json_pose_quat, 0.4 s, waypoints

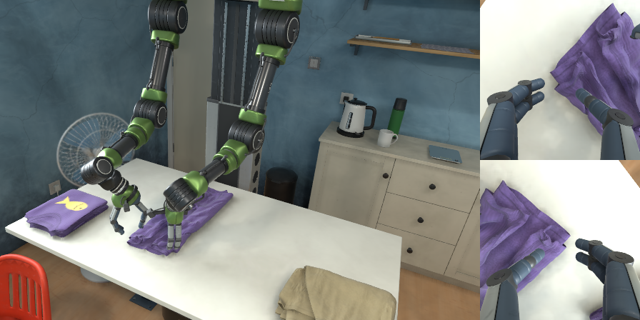R 515 -77 62, 0 11 -99, 75 -66 -7, 47, tips 0 -33 145, 12 32 146, -12 31 146. L 499 79 62, 0 -10 -99, -74 -67 7, 48, tips 0 33 146, 12 -32 147, -12 -32 147. Base. Camera 1263 630 798, -83 -36 -42, -42 90 7
{"right": {"position": [0.515, -0.077, 0.062], "rotation": [0.047, -0.911, -0.408, -0.023], "gripper": 0.047, "thumb": [0.000, -0.033, 0.145], "index": [0.012, 0.032, 0.146], "middle": [-0.012, 0.031, 0.146]}, "left": {"position": [0.499, 0.079, 0.062], "rotation": [0.048, 0.913, -0.405, 0.022], "gripper": 0.048, "thumb": [0.000, 0.033, 0.146], "index": [0.012, -0.032, 0.147], "middle": [-0.012, -0.032, 0.147]}, "base": [0.000, 0.000, 0.000]}

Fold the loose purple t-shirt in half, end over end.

{"right": {"position": [0.514, -0.076, 0.017], "rotation": [0.060, -0.910, -0.410, 0.004], "thumb": [0.000, -0.032, 0.145], "index": [0.012, 0.031, 0.146]}, "left": {"position": [0.499, 0.079, 0.017], "rotation": [0.058, 0.914, -0.402, -0.003]}}
